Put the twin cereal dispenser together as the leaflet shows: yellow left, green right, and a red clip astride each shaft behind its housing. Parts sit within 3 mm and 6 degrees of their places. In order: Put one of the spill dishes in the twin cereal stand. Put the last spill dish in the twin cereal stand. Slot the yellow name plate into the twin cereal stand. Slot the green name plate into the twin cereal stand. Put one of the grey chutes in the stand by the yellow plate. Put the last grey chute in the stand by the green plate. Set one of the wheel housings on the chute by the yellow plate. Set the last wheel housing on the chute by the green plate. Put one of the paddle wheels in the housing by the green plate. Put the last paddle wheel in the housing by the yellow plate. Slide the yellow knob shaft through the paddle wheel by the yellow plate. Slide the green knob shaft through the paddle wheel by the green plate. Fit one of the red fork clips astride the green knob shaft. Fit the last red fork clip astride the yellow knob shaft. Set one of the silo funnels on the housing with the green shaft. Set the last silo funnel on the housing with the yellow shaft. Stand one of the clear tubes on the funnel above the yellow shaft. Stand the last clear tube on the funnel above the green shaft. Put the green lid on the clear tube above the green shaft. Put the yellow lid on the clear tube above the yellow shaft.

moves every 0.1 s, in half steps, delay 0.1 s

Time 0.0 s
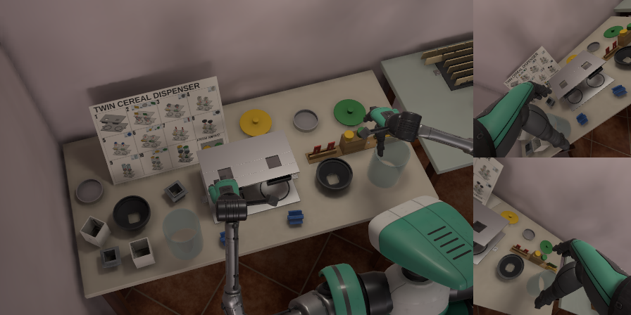C559 R590835468500600501481499598096t515488623i521606624m504606625r487607622l472604602e670827434 L489839415500600500518500402096t515512623i521394624m504394625r487393622l472396602e495848331

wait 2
R496502498498500504500
R489504495496502509500
R482506492492504514500e503498497
R475506487487504520500e506496496
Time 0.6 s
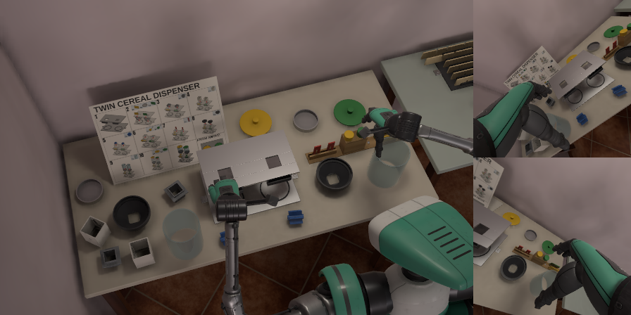C559 R588836467495600499482500598096t515488623i521606624m504606625r487607622l472604602e670827435 L489839415500600500518500402096t515512623i521394624m504394625r487393622l472396602e495848331

R472506479482506527500e512500498 L501498498
R469508471475506533500e514504502
R466506468467508536500e518506503
R466500463461510540500e521506502
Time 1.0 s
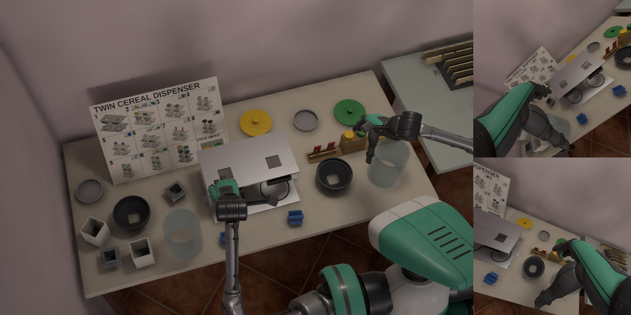C559 R581838462474595484485512598096t515488623i521606624m504606625r487607622l472604602e673827434 L489839415500600500518500402096t515512623i521394624m504394625r487393622l472396602e495848331

R462492456453512543500e523506501
R464484452445516546500e525510502
R465470450436518549500e527510503
R469458452427522549500e530510502
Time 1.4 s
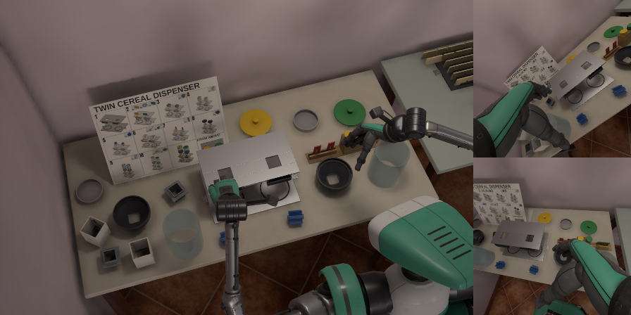C559 R571835451444571457485543589096t515488623i521606624m504606625r487607622l472604602e677829435 L489839415500600500518500402096t515512623i521394624m504394625r487393622l472396602e495848331

R472444458418526550500e530510502
R480432465408528547500e532514503
R487420479398530545500e532514501
R497410497390532542500e536514498
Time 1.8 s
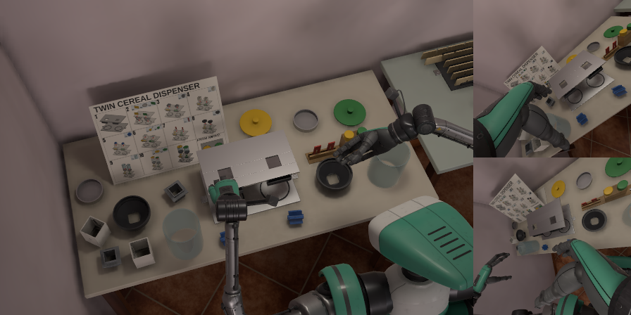C559 R565820442418512444477582552096t515488623i521606624m504606625r487607622l472604602e683831435 L489839415500600500518500402096t515512623i521394624m504394625r487393622l472396602e495848331

R509408515383530539500e536516498
R519410537375530538500e538518499
R529416558368528535500e538520497
R541428576364524533500e537520496
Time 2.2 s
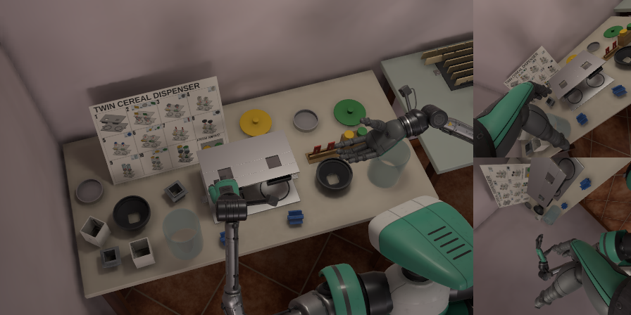C559 R567798448414451483455587479096t515488623i521606624m504606625r487607622l472604602e691834435 L489839415500600500518500402096t515512623i521394624m504394625r487393622l472396602e495848331

R549450593359520533500e536524498
R556468607357518534500e537524496
R564490615361516534500e535522493
R571512618367516536500e535524493
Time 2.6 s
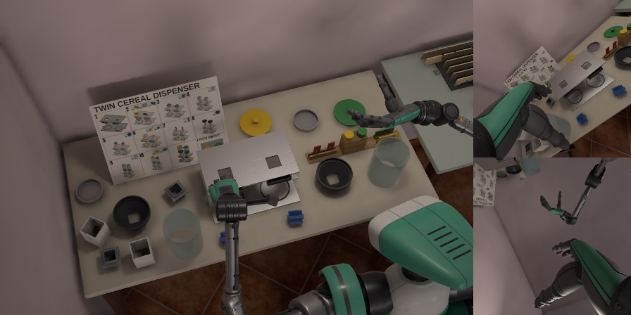C559 R578789471430451551434518427096t515488623i521606624m504606625r487607622l472604602e698838434 L489839415500600500518500402096t515512623i521394624m504394625r487393622l472396602e495848331

R577534616371516536500
R576556607374516535500
R574574591377514534500
R569588573379514533500e531524489
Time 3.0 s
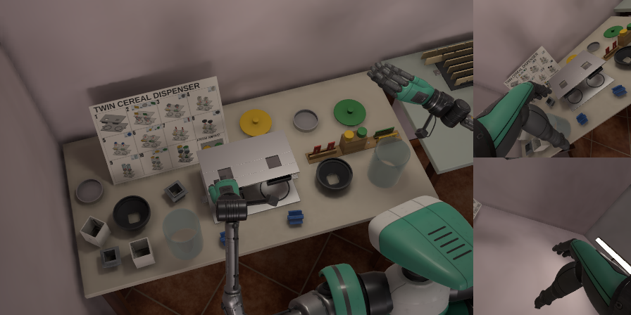C559 R594799496444503583433439457096t515488623i521606624m504606625r487607622l472604602e706843432 L489839415500600500518500402096t515512623i521394624m504394625r487393622l472396602e495848331

R562598553384514531500e527526492
R557606535390514527500e526524490
R554608521399514522500e525520487
R550608506406514516500e523518488
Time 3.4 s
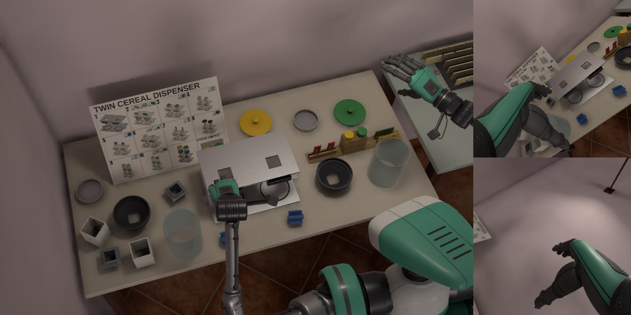C559 R608823507445556562450418528096t515488623i521606624m504606625r487607622l472604602e712848429 L489839415500600500518500402096t515512623i521394624m504394625r487393622l472396602e495848331

R543602490412512512500e521516487
R538592477418510508500e518514488
R532582470426508505500e515514491
R528568464436506503500e513510490
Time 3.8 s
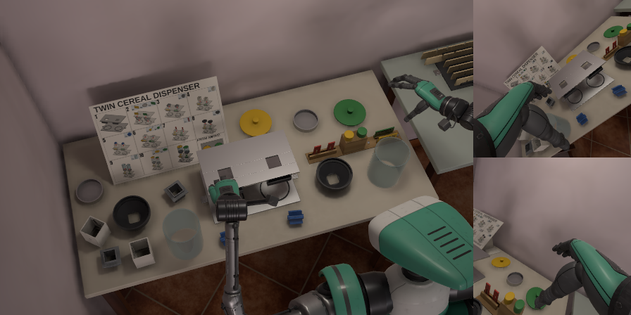C559 R616846503442578523461449576096t515488623i521606624m504606625r487607622l472604602e717852426 L489839415500600500518500402096t515512623i521394624m504394625r487393622l472396602e495848331

R527560464446504499500
R525548467459500495500
R522538475469498496500
R517528481478498495500
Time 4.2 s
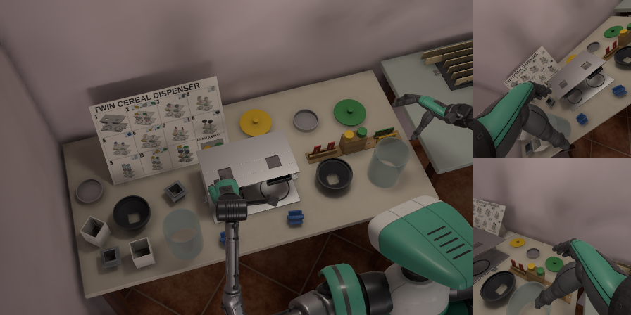C559 R622858495443582494462480590096t515488623i521606624m504606625r487607622l472604602e720855424 L489839415500600500518500402096t515512623i521394624m504394625r487393622l472396602e495848331

R513518486485498494500
R508510492
hold
hold
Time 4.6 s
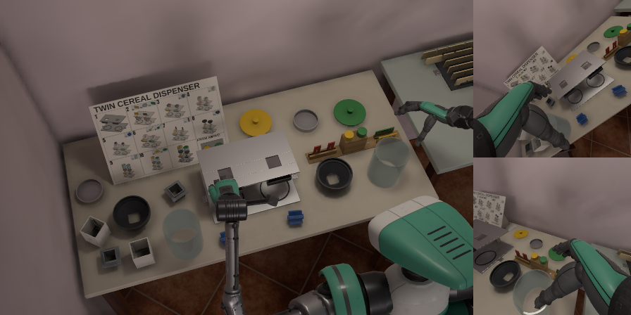C559 R624862492445583486461490591096t515488623i521606624m504606625r487607622l472604602e721856424 L489839415500600500518500402096t515512623i521394624m504394625r487393622l472396602e495848331

hold
L495512507503494497500
L488524517506488496500
L482540527509482493500
L477552534510476491500
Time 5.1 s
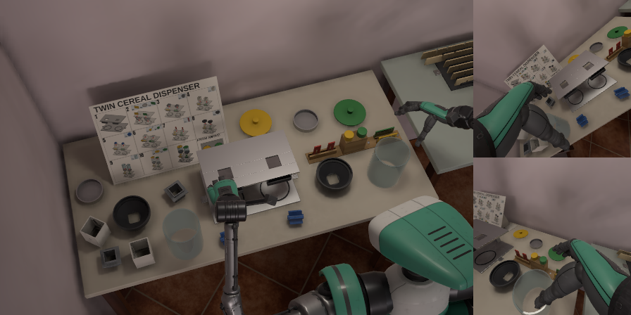C559 R624862492445583486461490591096t515488623i521606624m504606625r487607622l472604602e721856424 L488841417502600502522502402096t515512623i521394624m504394625r487393622l472396602e494851331

R499498497498500499500 L473560538513472490500e498528484
L471566542515470491500e507516475
L470570544517468492500e510508472
R500500500 L470572544517468492500
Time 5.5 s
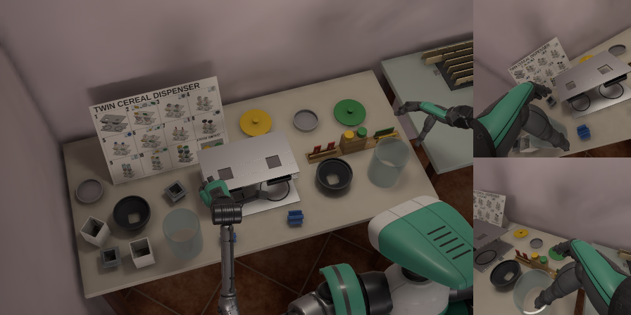C559 R624862492446583485461491592096t515488623i521606624m504606625r487607622l472604602e721855424 L483854426507599512541508409096t515512623i521394624m504394625r487393622l472396602e494857328

L470574544517468492500
L470576546517470492500
L472570540516472494500
L475560533515476496500
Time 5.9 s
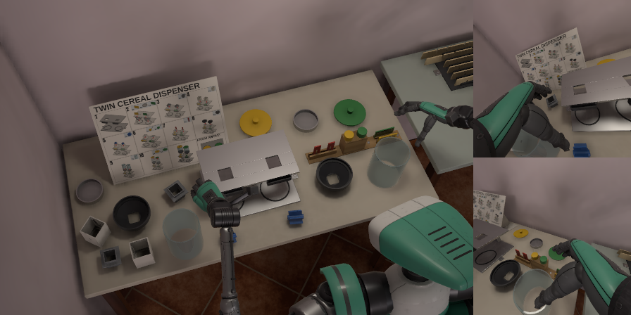C559 R624862492446583485461490592096t515488623i521606624m504606625r487607622l472604602e721855424 L476870436510596526561514422096t515512623i521394624m504394625r487393622l472396602e495857325

L481544524512480497500
L487528516510486498500
L492514508
hold
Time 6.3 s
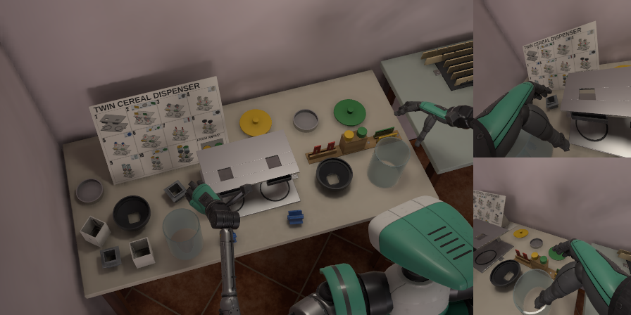C559 R624862492446583485461490592096t515488623i521606624m504606625r487607622l472604602e721855424 L472880442508593535572519434096t515512623i521394624m504394625r487393622l472396602e495857325

hold
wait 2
R500498500
R501488498502500501500 L501490498e501490498
R502474496e498502504 L502476496e502474496
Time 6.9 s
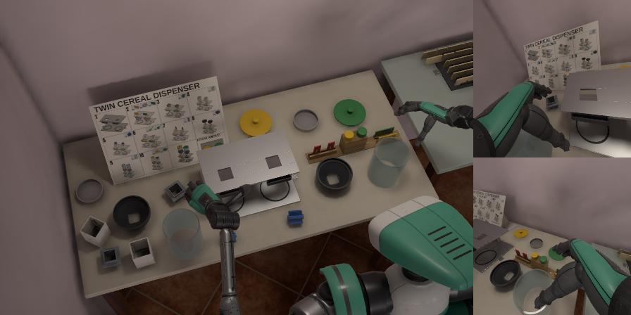C559 R624862492446583485461490592096t515488623i521606624m504606625r487607622l472604602e721855424 L472880442508593536573519434096t515512623i521394624m504394625r487393622l472396602e495856325

R502460494e497496507 L501460494502498501500e499458493
R502452494e494482504 L502452496e496448494
R501442494502500501500e490470502 L501444498e494446498
R499450497e490474502 L501450498e494454499
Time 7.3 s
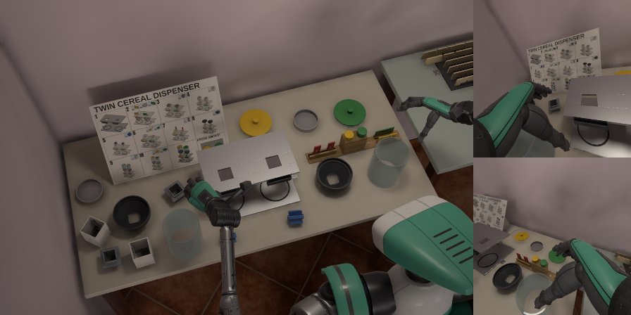C559 R625853491445583486461489591096t515488623i521606624m504606625r487607622l472604602e720853425 L472872442508593537573520435096t515512623i521394624m504394625r487393622l472396602e495849324

R499460502e492472499 L500460500e493460497
R499460502e493466497 L499460502e493458497
R501458498e491464496 L498456499e494458498
R501464498e493468495 L499464497e494462498
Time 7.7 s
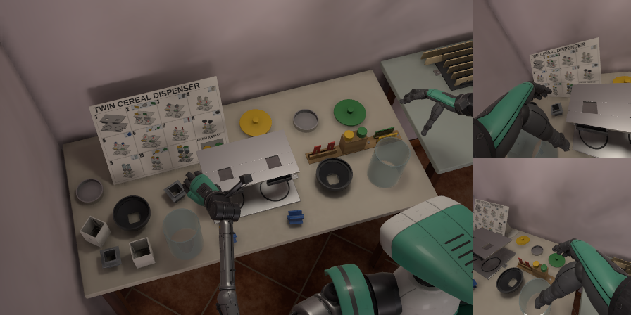C559 R624843491445582486461489591096t515488623i521606624m504606625r487607622l472604602e718846425 L472862442508593537573520435096t515512623i521394624m504394625r487393622l472396602e494839323

R500466500e493470497 L500466500e494464498
R499464502e491470496 L501464503e494464499
R499464502e491468496 L499462502e494464499
R500462500e491466496 L500462500e494462499
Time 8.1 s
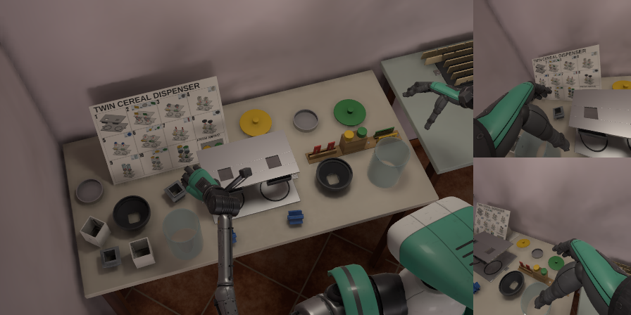C559 R625835491445582487461489591096t515488623i521606624m504606625r487607622l472604602e716840424 L472854442508593537573520435096t515512623i521394624m504394625r487393622l472396602e492831323

R502460501501500498500e489468495 L500460500e496462500
R500460500e487470499 L500460500e496462500
R499464502e487474499 L499462502e495466502
R498464504e486474498 L501464503e495466502
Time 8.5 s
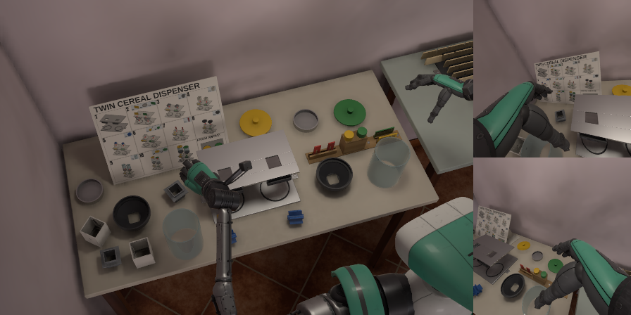C559 R625827491446583487461489591096t515488623i521606624m504606625r487607622l472604602e714833423 L472846442508593537573519435096t515512623i521394624m504394625r487393622l472396602e491823324

R498468504e486476498 L501468503e496462500
R499478502498500499500e488482497 L499476502498500499500e497462501
R499490502e487498501 L499488502e499476502
Re489512504
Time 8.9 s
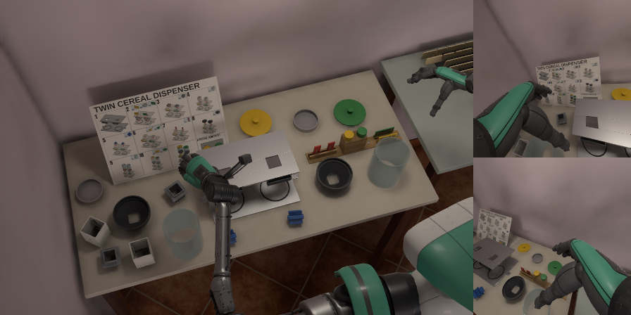C559 R624820491446583486461490591096t515488623i521606624m504606625r487607622l472604602e711827423 L472839442508593536573519435096t515512623i521394624m504394625r487393622l472396602e490815324

hold
R500498500
hold
L501496498
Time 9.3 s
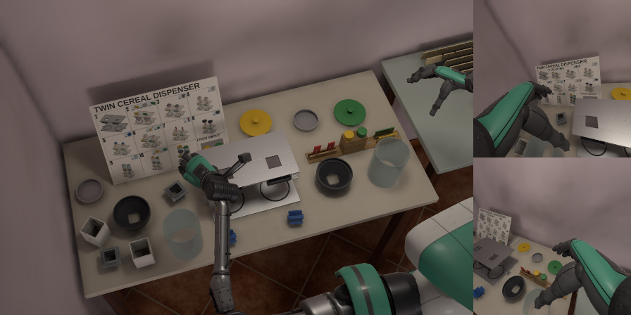C559 R624821492446583486461490591096t515488623i521606624m504606625r487607622l472604602e709829424 L472839443508593536573519435096t515512623i521394624m504394625r487393622l472396602e490814324

B501501500
R500498500 B506507502
B512515504
B519523506
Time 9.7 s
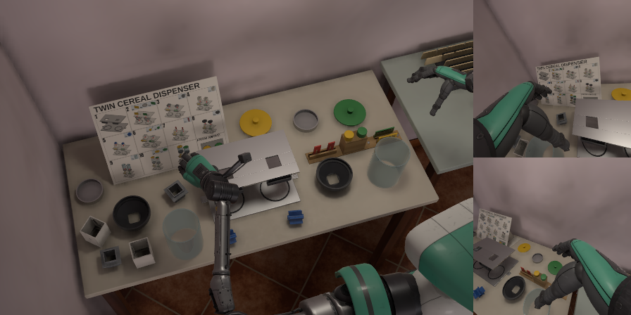C559 R624820492446583486461490591096t515488623i521606624m504606625r487607622l472604602e708829424 L471838442508593536573519435096t515512623i521394624m504394625r487393622l472396602e489814325

B526529507
B531535509
B534540510
B537543511
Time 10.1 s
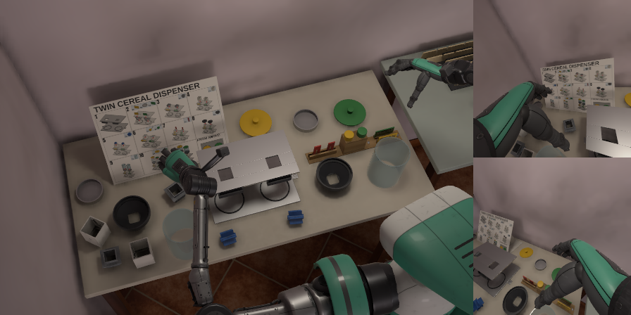C559 R606820500446583485459490591096t515488623i521606624m504606625r487607622l472604602e693829434 L455839447507593536575519436096t515512623i521394624m504394625r487393622l472396602e476814330

B538544511
B537543511
B536542511
B533539510
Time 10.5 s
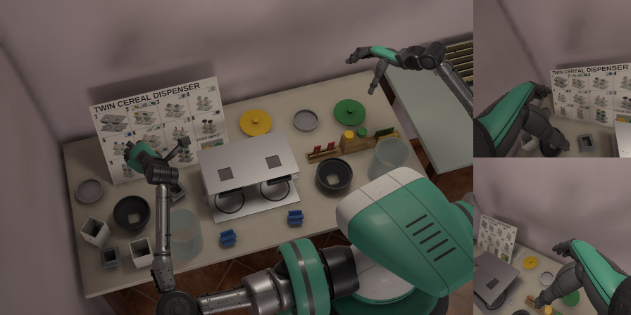C559 R579820512447583483456490589096t515488623i521606624m504606625r487607622l472604602e668829449 L430839454506593536577519439096t515512623i521394624m504394625r487393622l472396602e455814337

B529534508
B524527507
B518520505
B511512503
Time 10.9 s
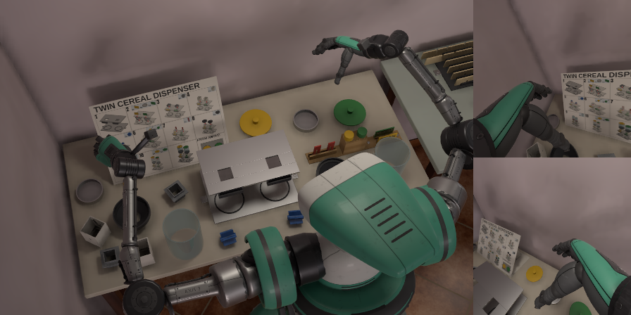C559 R557820521448583481453490588096t515488623i521606624m504606625r487607622l472604602e648829460 L409839459506593536579518441096t515512623i521394624m504394625r487393622l472396602e438814343

B504505501
hold
hold
hold
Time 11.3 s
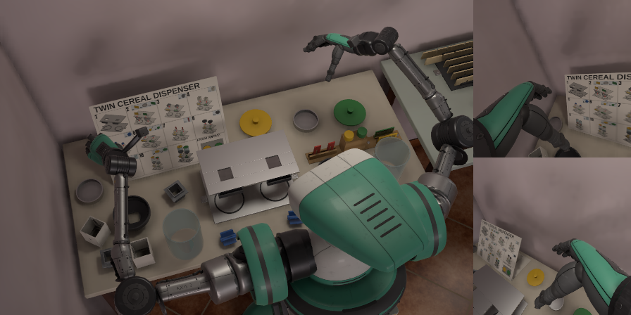C559 R553820523447583481453490588096t515488623i521606624m504606625r487607622l472604602e644829462 L405839460505593536579519441096t515512623i521394624m504394625r487393622l472396602e434814344

hold
hold
hold
hold
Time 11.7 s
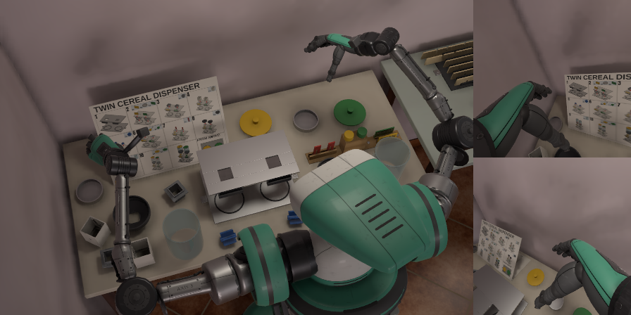C559 R553820523447583481453490588096t515488623i521606624m504606625r487607622l472604602e644829462 L405839460505593536579519441096t515512623i521394624m504394625r487393622l472396602e434814344

hold
Rm500498500
Ri498500500m500481499r500489501l500498501
Ri496500500m500456485r500458494l502476507
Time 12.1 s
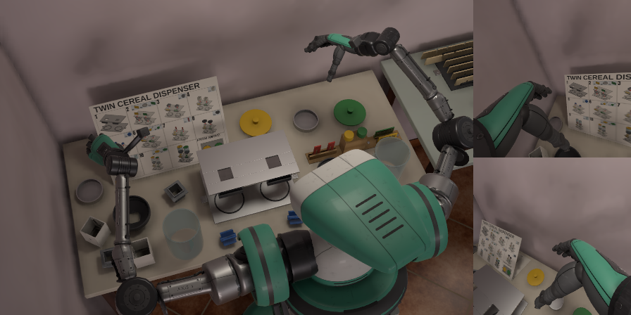C559 R553820522447583481453490588096t515488623i521606624m504606625r487607622l472604602e644829462 L406839460505593537579519441096t515512623i521394624m504394625r487393622l472396602e434814344

Ri495500500m502445462r502437467l506446496
Rm502459456r503450448l507439468
Ri498500500m502483469l505462455
Rl501489465
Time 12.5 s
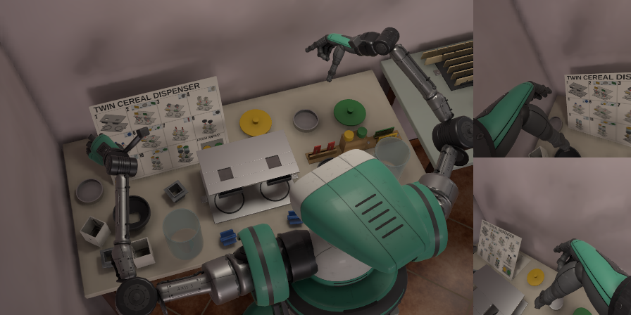C559 R553820522447583481453490588073t515488623i516605624m505547591r489543590l477549597e644829462 L406839460505593537579519441096t515512623i521394624m504394625r487393622l472396602e434814344

R500500500m500499494l500500486 L500500500
Ri500499500m500500496r500500495l500501494
R502506501t500506501i500494501
R502516501t500511501i500489501
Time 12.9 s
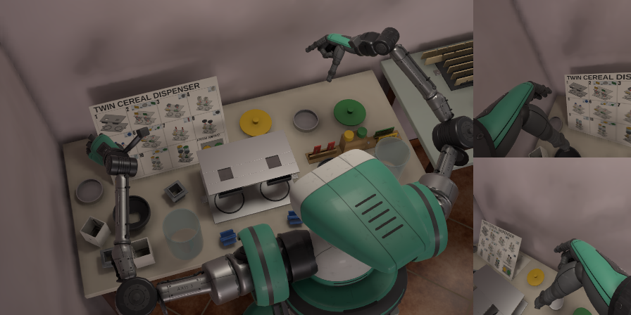C559 R553820522447583481453490588071t515488623i515605624m506543576r490540569l478538562e644829462 L406839460505593537579519441096t515512623i521394624m504394625r487393622l472396602e434814344

R504526502499500502500t500512501i500486501
R505534504t500513500i500486500
R507544505499498502500t500513500i500487500
R507552505500498504500t500513500i500487500
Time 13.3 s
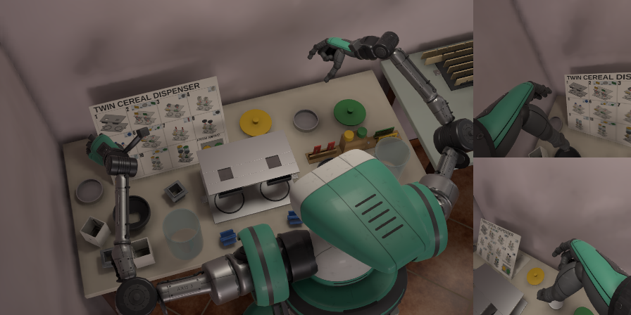C559 R554825523447582481453490588049t515501624i516589625m506544575r490540566l478539560e646832461 L406839460505593537579519441096t515512623i521394624m504394625r487393622l472396602e434814344

R507558505t500513500i500487500
R508560506498498504500t500511500i500488500
R508562506498498504500t500509500i500488500
R508564506t500509500i500494500
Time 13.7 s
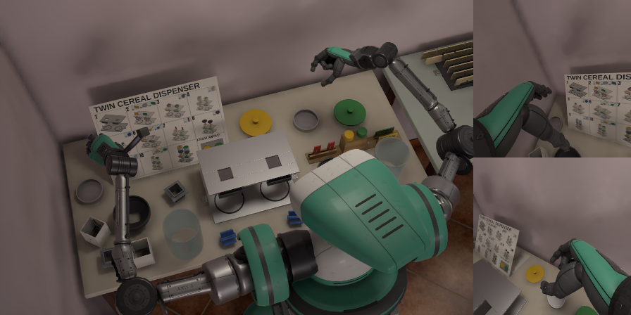C559 R555838524445581480452489587026t515517624i516573625m506544575r490540566l478539560e649837458 L406839460505593537579519441096t515512623i521394624m504394625r487393622l472396602e434814344

R508564506500500504500t500509500i500495500
R509564508t500503499i500494499l500500499e513518486
R509564508498498504500t501517495i502479494m500500497r500501498l501501498
R508562506498498504500t500503500i500499500m500500499r500501500l501500500
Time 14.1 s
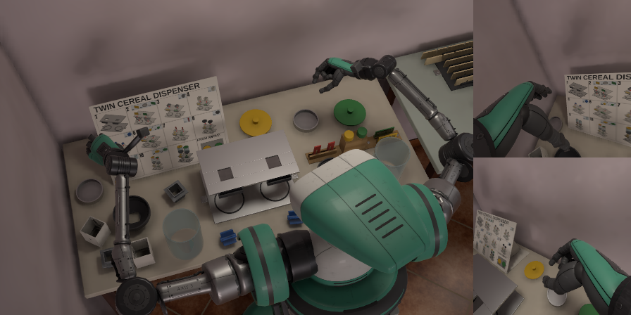C559 R557852526443579479452488587012t515527624i516565625m506544574r490540566l478539560e651842455 L406839460505593537579519441096t515512623i521394624m504394625r487393622l472396602e434814344

R507564505t501512497i502492497m500500499r500500499l500500499
R508564508499500502500t502521492i503483492m500500497r500500497l500500498
R508564506498498504500t499495502i498507502m500500501r500500501l500500501
R508564506500498504500i498513504
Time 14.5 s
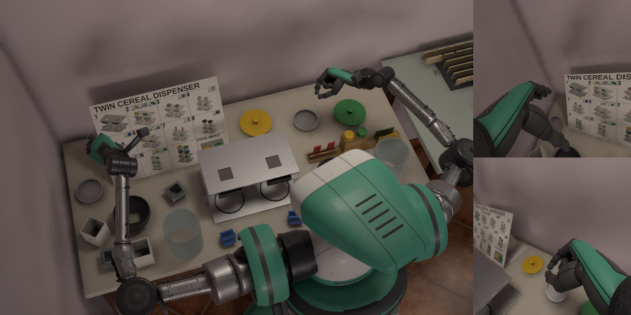C559 R558865527442578478451488586000t516540621i518551621m506544572r490540565l479539558e652847453 L406839460505593537579519441096t515512623i521394624m504394625r487393622l472396602e434814344

R509564508500498504500i497512503r500500502l500500502
R508562508
R508562508498500504500
R508564506e493520495
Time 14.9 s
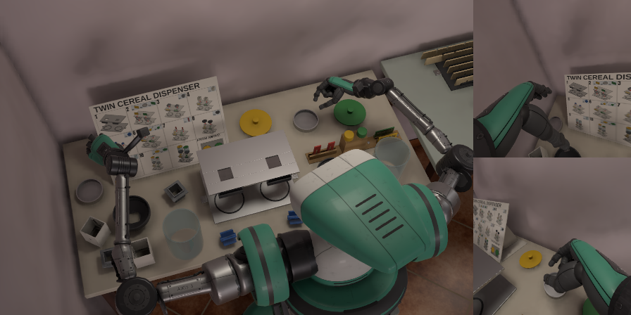C559 R560879529440576476450487586008t515530625i516563625m506544574r490540566l479539560e651853451 L406839460505593537579519441096t515512623i521394624m504394625r487393622l472396602e434814344

R508564506499498502500e491522496
R508564506501498503500e486526496
R507560505500500504500e485526496
R505554504
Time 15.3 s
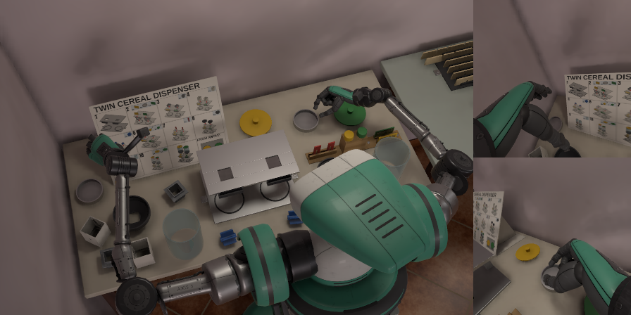C559 R562893530438575475449486585009t515529625i516563625m506544574r490540566l479539560e649858450 L406839460505593537579519441096t515512623i521394624m504394625r487393622l472396602e434815344

R505548504499500502500
R502540501
R502532501
R500524500
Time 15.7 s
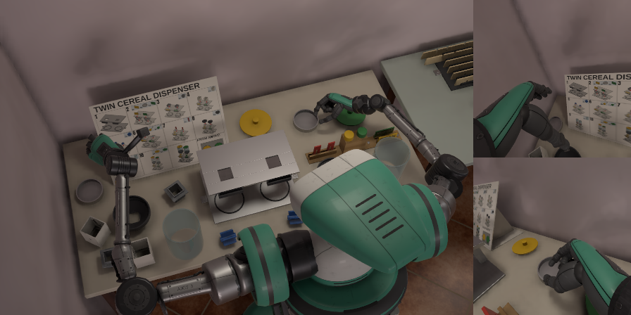C559 R563904531437573475449486585009t515529625i516563625m506544574r490540566l479539560e645863450 L406839460505593537579519441096t515512623i521394624m504394625r487393622l472396602e434814344

R500514500
hold
hold
R500502500
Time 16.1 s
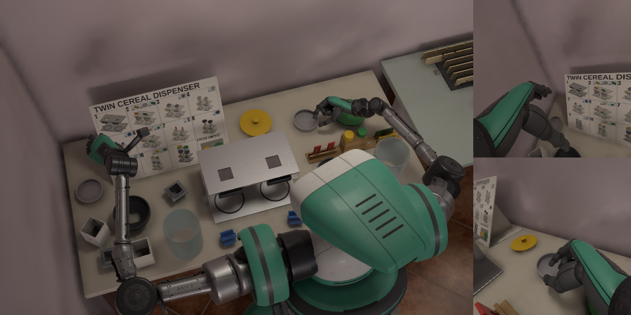C559 R563907531437573475450486585009t515529625i516563625m506544574r490540566l479539560e644865449 L406839460505593537579519441096t515512623i521394624m504394625r487393622l472396602e434814344

R499518502
R498534504
R500540504
R498536504
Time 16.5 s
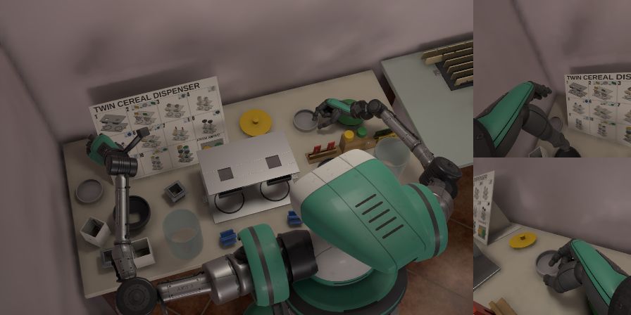C559 R562912532437573475449486585009t515529625i516563625m506544574r490540566l479539560e642866449 L406839460505593537579519441096t515512623i521394624m504394625r487393622l472396602e434814344

R499528502
R498522499
R500522496
hold
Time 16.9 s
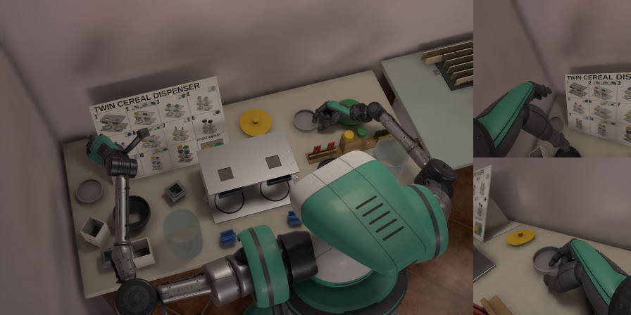C559 R563916532437574476450485585009t515529625i516563625m506544574r490540566l479539560e639868450 L406838459505593537579519441096t515512623i521394624m504394625r487393622l472396602e434814344

R497518497
Rt500504499i499499500
Rt501507499i500496500
R497516497496498498500t500506500
Ri500496500
